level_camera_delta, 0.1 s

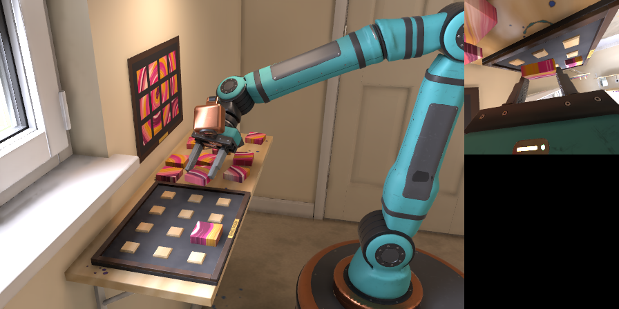R -74 460 892, -38 62 -68, 88 1 -48, 54. Camera 1372, 0 42 91, 100 0 0

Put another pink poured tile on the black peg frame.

R490508480500476499490
